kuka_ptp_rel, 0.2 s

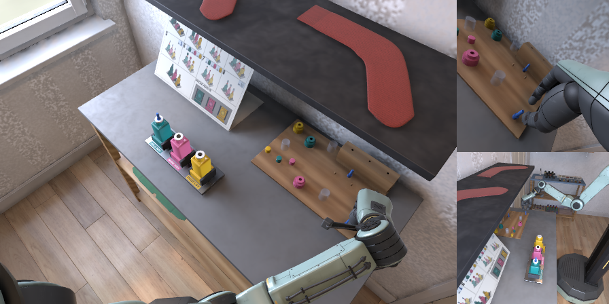R joints 11 19 90 26 -75 -38, 692 -7 75, 8 5 -100, 88 47 10, 8, tips 20 37 149, 21 75 151, 8 52 90, -13 49 79. Torso joints 694. Base. Camera 237 -91 888, 30 46 -83, 83 -56 -1

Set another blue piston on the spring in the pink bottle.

PTP_REL {A1 -0.38, A2 -0.69, A3 -1.82, A4 0.10, A5 2.42, A6 -0.83}
GRIP(7.6)
